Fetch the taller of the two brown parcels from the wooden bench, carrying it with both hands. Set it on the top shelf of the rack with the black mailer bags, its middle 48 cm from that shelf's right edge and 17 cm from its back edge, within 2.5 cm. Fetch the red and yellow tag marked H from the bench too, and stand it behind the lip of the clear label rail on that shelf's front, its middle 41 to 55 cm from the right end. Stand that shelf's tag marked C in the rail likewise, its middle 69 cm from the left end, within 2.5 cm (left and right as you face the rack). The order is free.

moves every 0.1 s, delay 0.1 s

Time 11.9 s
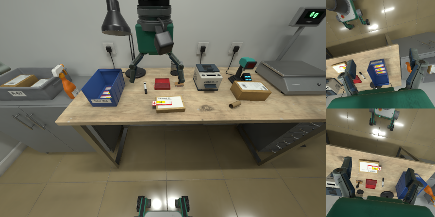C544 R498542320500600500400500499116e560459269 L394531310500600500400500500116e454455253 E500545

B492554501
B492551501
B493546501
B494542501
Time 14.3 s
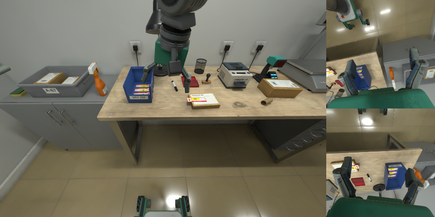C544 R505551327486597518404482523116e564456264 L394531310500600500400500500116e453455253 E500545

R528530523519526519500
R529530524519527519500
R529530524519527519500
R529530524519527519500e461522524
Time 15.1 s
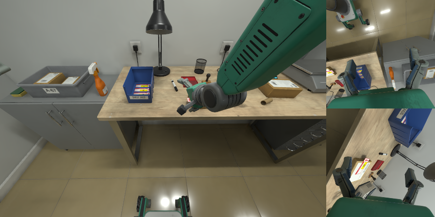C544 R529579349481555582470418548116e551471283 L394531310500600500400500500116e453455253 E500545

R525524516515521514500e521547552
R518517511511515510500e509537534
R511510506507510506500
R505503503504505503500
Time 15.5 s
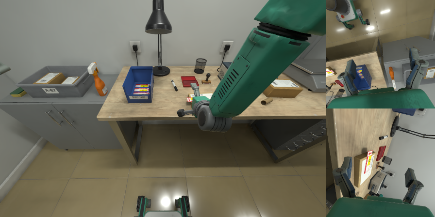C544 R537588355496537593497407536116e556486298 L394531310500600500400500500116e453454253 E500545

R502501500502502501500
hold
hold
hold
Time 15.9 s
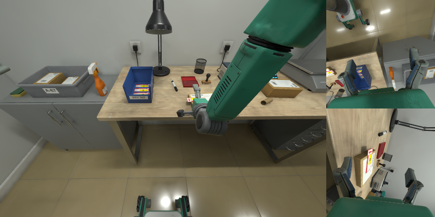C544 R538589356499534594500406534116e556488299 L394531310500600500400500500116e453455253 E500545

hold
R501498499
R501497499
R501497498
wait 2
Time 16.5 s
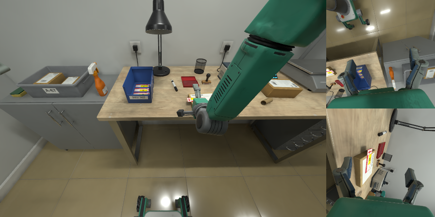C544 R538589356499534594500406534116e556487299 L394531310500600500400500500116e453455253 E500545

hold
R501501501500500500460
R501504504500500500460
R501508507500500500460
R501510509500500500460
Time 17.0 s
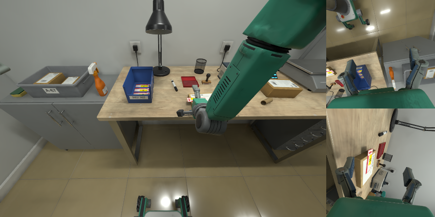C544 R538590357499534594500406534099e556488299 L394531310500600500400500500116e453455253 E500545

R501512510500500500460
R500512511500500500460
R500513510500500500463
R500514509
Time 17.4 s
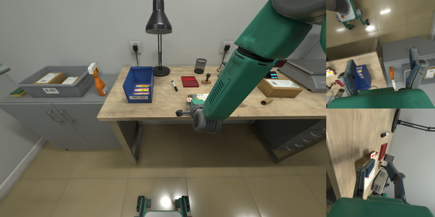C544 R538596362499534594500406534021e556493303 L394531310500600500400500500116e453455253 E500545

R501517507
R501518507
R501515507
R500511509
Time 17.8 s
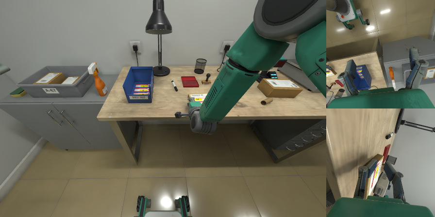C544 R538604366499534594499406534020e555502307 L394531310500600500400500500116e453455253 E500545

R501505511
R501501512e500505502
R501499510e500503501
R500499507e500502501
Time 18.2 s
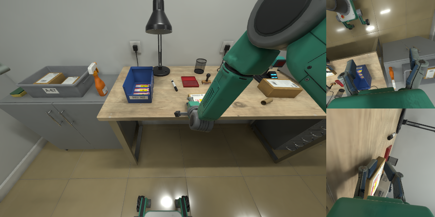C544 R538606371499534594499406534020e555505308 L394531310500600500400500500116e453455253 E500545

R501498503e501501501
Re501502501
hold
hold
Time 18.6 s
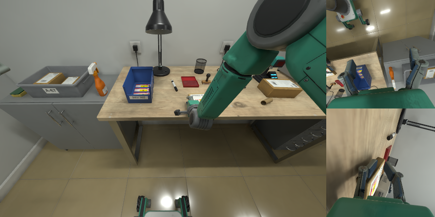C544 R538606372499534594499406534020e556505308 L394531310500600500400500500116e453455253 E500545

hold
R500495496
R501490493
R502484489499500501500
R504480485496500500500
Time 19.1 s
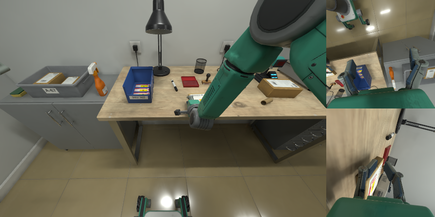C544 R538603370499535594500406535020e556501307 L394531310500600500400500500116e453455253 E500545

R511480484489500500500
R517484484481500500500e519459480
R524490484472499500500e523456475
R529496484465499499540
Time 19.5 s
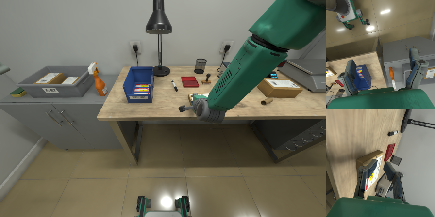C544 R543597364498552585499415552020e561490301 L394531310500600500400500500116e453455253 E500545

R530500485463500499540
R527503486463500500540
R524505487464500500540
R522505489465500500540
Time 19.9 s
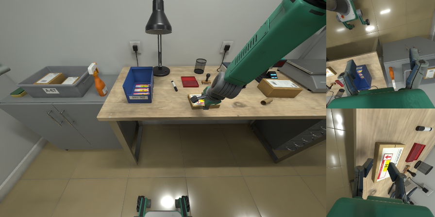C544 R554598359498588548498452588053e563477292 L394531310500600500400500500116e453455253 E500545

R517503491471500500540
R513502493479500499540
R508501495489500499517e495512508
R504500497496500499500
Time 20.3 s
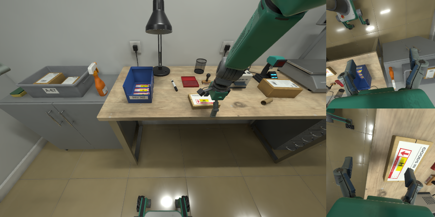C544 R561600355499599514498486599116e551481292 L394531310500600500400500500116e453455253 E500545

hold
hold
hold
hold
hold
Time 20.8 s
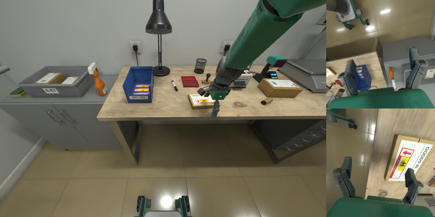C544 R561600355500599512498488599116e551482293 L394531310500600500400500500116e453455253 E500545

R501499499
R501500499
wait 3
R502501499
R503505499
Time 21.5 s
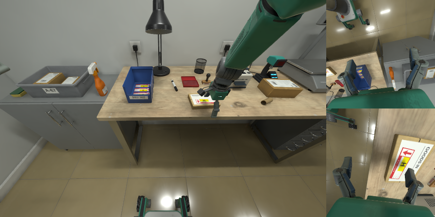C544 R561600355500599512498488599116e551482293 L394531310500600500400500500116e453455253 E500545

R506510500500501500500
R507513500500502500500
R507514499
R505512499
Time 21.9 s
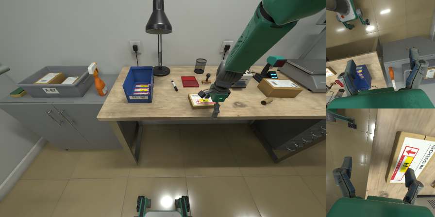C544 R563604355500599512499488599116e552484296 L394531310500600500400500500116e453455253 E500545

R503509499
R502506499
R501504499
R501504498
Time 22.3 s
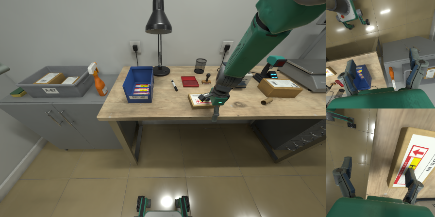C544 R564609356500599512499488599116e554487298 L394531310500600500400500500116e453455253 E500545

hold
R500503498
R498503499
R495503500
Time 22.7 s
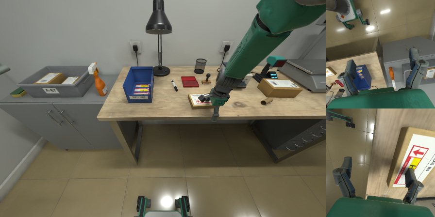C544 R564609356500599514499486599116e554487298 L394531310500600500400500500116e453455253 E500545

R491503500
R488503501
R486503502
R485503502e493508503
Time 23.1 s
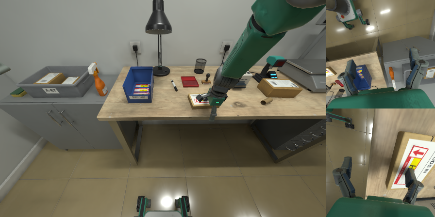C544 R561609357500599514500486599116e552488298 L394531310500600500400500500116e453455253 E500545

R485503502e495508504
R486503502e495508504
R485503501e495508504
R485503501e495508503
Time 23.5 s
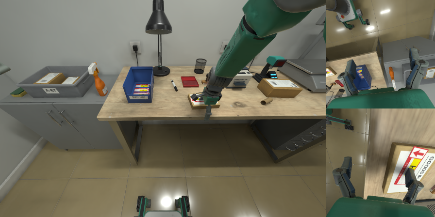C544 R555609359500599514500486599116e549489298 L394531310500600500400500500116e453455253 E500545

R489503501e497508504
R492503500e499506504
hold
hold
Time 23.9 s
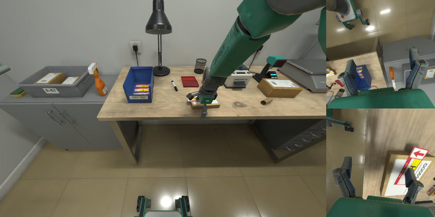C544 R551609359500599514500486599116e548489298 L394531310500600500400500500116e453455253 E500545

hold
R498503498
R496504498496498500500e503508506
R495505498e505508507
R495506497495498500500
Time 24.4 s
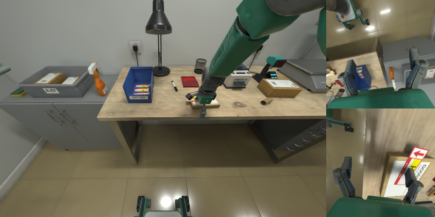C544 R551609360500599514500486599116e548490298 L394531310500600500400500500116e453455253 E500545

R496507497
hold
hold
R498501497
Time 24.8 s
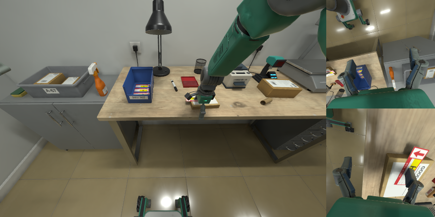C544 R550609360500599514500486599116e549490299 L394531310500600500400500500116e453455254 E500545

R498495497
R499484497
R500473497498498500460e510485493
R500466495499499500460
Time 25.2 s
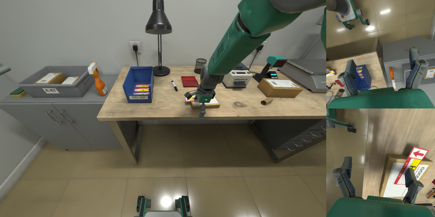C544 R549607359500599511499489599116e549488297 L394531310500600500400500500116e453455253 E500545

R501466494499500501460
R501473495
R501481497
R501490497500500500460
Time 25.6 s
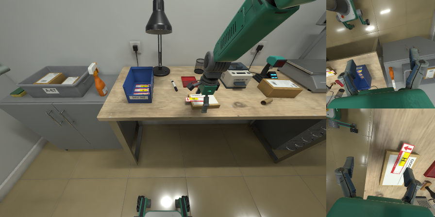C544 R549594357499600510498490599101e552480292 L394531310500600500400500500116e453455253 E500545

R501496498500500500460
R501499499500500500460
R501499499500500500460
hold
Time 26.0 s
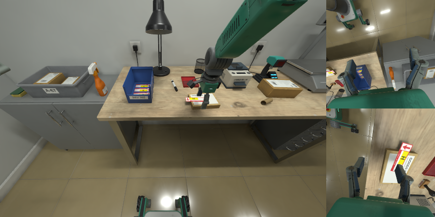C544 R549592357499600509498490600069e552479290 L394531310500600500400500500116e453455253 E500545

R501498499500500500461
hold
hold
hold
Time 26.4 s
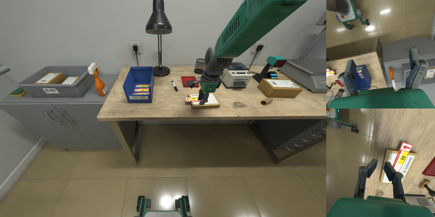C544 R549592357499600509498491600020e552479290 L394531310500600500400500500116e453455253 E500545

R501499499
R500501500502500500500
R498504502504499501500
R496507504506499501500
R494509506507499502500
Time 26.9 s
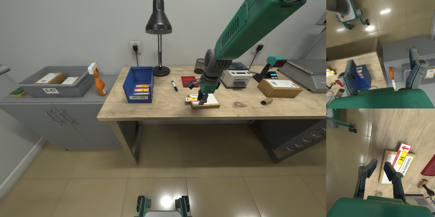C544 R549593358499599513497487599019e552479291 L394531310500600500400500500116e453455253 E500545

R491511508510499502500
R490512509512499503500
R489512510514499503500
R489512510516499503500
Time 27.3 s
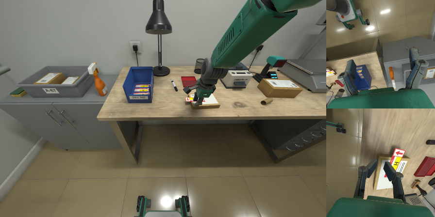C544 R545599362495596527496473596019e552481292 L394531310500600500400500500116e453455253 E500545

R488511510518499503500
R488508509519500502500
R489505507519500502500
R490504504519501502500
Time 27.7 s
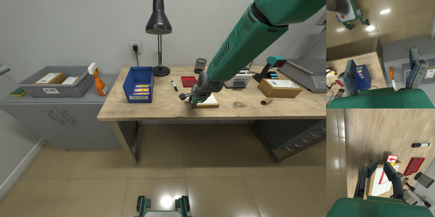C544 R539603367492584553497446584017e553484296 L394531310500600500400500500116e453455253 E500545

R492501504519501501500e504512509
R493498502519502500500e505512510
R495495499519502500500e505512510
R497491496519503500500e505511509
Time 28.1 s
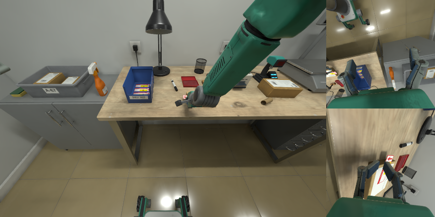C544 R536603368493569572499428569017e554487298 L394531310500600500400500500116e453455253 E500545

R499489494517503500500e503510507
R500487493516503499500e502509506
R501487492515503499500e502509506
R502487492513503499500e502508506
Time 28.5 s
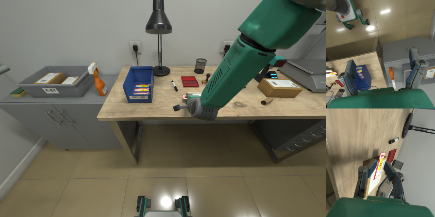C544 R535598366496550587501413550019e555490300 L394531310500600500400500500116e453454253 E500545

R502488493511502498500e502507505
R502489493509502498500e501506504
R502492494506502499500e501505503
R501494496504501500500
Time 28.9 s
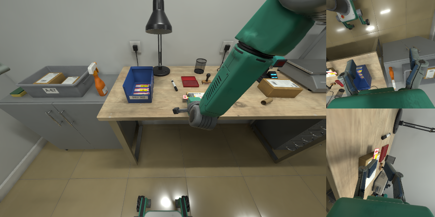C544 R535594363501536593500407536019e556492302 L394531310500600500400500500116e453455253 E500545

R501497498
R501498498501500500500
R501498499
hold
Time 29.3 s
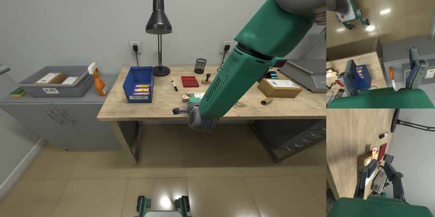C544 R535593362501534594500406534019e556493302 L394531310500600500400500500116e453455253 E500545

hold
R500501502500501500500
R498503506500502500500
R495507513500504500500
R492511518500505500500e503522512
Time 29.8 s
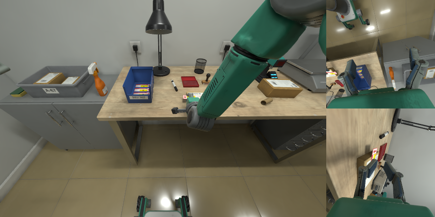C544 R535594364503534594501406534019e555494303 L394531310500600500400500500116e453455253 E500545

R493516518500505500500e508527515
R497519514500504501500
R500518511
R501514509
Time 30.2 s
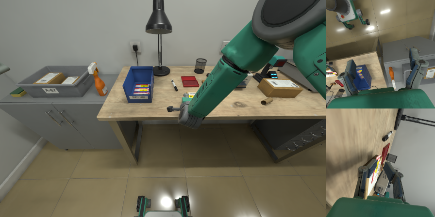C544 R532603372509534593504406534019e556505308 L394531310500600500400500500116e453455252 E500545

R502509510
R502504512500500500500
R502500512
R502498509
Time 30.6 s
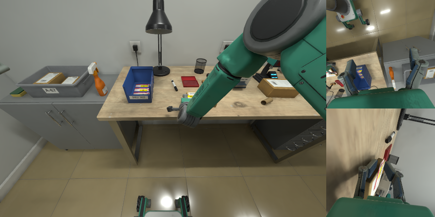C544 R532606377509534593504406534019e556509310 L394531310500600500400500500116e453455252 E500545

R502498505
hold
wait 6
R501498498500500500481
hold
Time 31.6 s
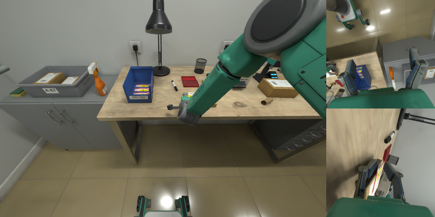C544 R533606379509534593504406534019e557509310 L394531310500600500400500500116e453455253 E500545

hold
hold
hold
hold
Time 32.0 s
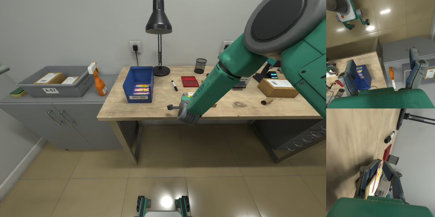C544 R533605379509535593504406534002e557509310 L394531310500600500400500500116e453455253 E500545

hold
hold
R501498499
R501495499
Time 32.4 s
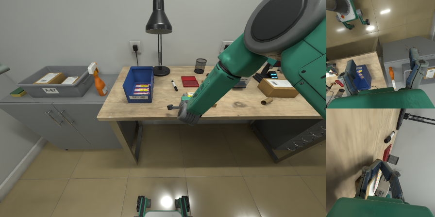C544 R533605379509534593503406534001e557509310 L394531310500600500400500500116e453455253 E500545

R501491499
R501486499
R501480497
R500474493
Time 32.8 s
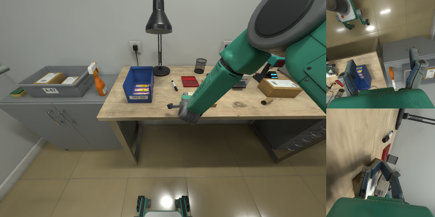C544 R533603379509534593503406534001e557506309 L394531310500600500400500500116e453455252 E500545

R500470489500499499500
R501469483499497497500
R501470478497494494500
R502476475493488488500
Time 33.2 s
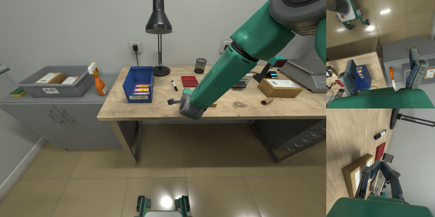C544 R533591374508535593501406535001e559495304 L394531310500600500400500500116e453455252 E500545

R505482474489482482500e501463475
R507488474487477477500
R508492473485475475500
R508494473484474474500
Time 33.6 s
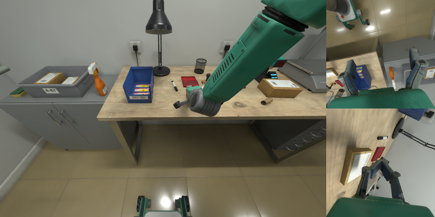C544 R534584364496547588470415543001e560480294 L394531310500600500400500500116e453455253 E500545

R508493473484473473500
R509493473484473473500
R509493473484473473500
R509493473484474474500
